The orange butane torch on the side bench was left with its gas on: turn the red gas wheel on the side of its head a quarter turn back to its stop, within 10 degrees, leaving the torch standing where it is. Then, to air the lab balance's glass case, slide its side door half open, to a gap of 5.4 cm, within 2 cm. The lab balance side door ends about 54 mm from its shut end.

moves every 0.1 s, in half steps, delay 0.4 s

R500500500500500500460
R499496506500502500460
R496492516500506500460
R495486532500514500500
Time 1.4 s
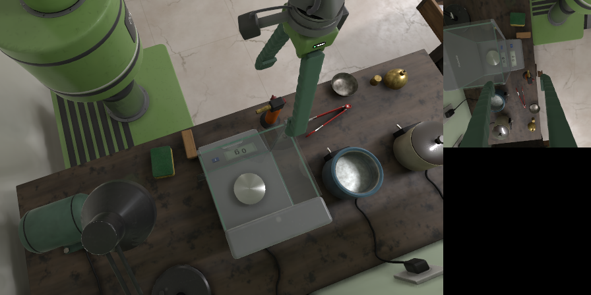C574 R529631316500600500465500594140e453505357

R493482548500522502500
R492482557502528502460
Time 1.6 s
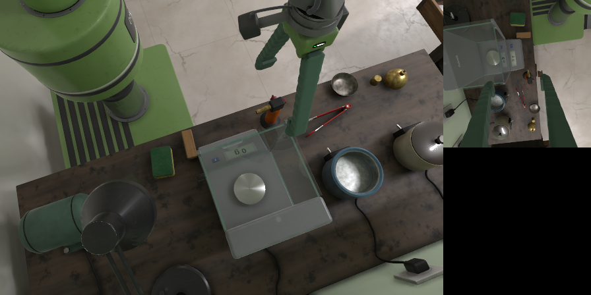C574 R529631316500600500466500594140e453505357

R491488563502532502460
R494498560502534502460
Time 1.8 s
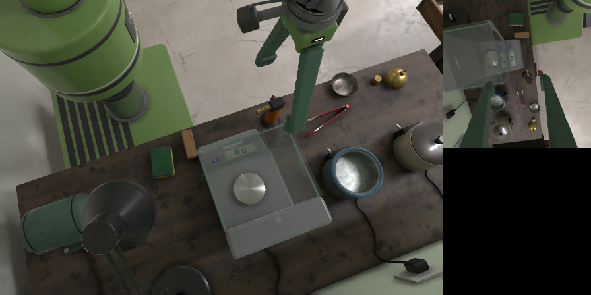C574 R528630318500600500469500595137e453504358

R496510552504536502460
R499524544504536502465
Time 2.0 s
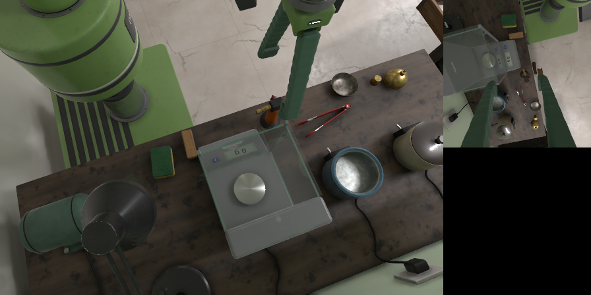C574 R528628324500600500478500598121e451502361

R500532538504536502500
R500540534504536502500
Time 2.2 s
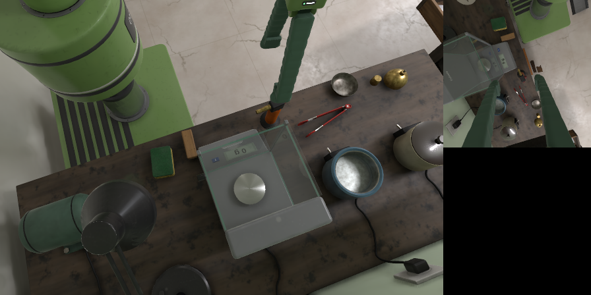C574 R527627331499600500491500600103e449500365

R503546528504534502500
R505550525504534502500
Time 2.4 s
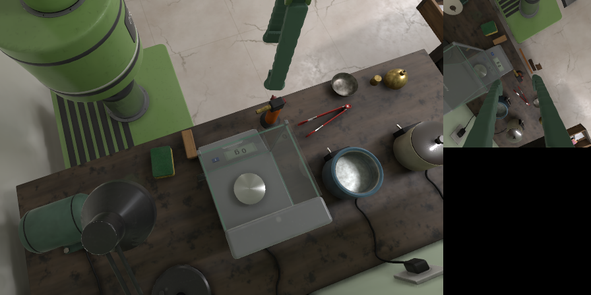C574 R526629336498600501505499600089e449499367

R503554525502536502500
R504556523502536502500
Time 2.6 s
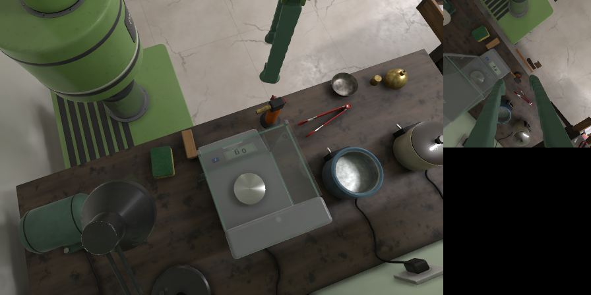C574 R526632341498600502519498598071e451500368

R504558521502536502500
R504558519502534502500
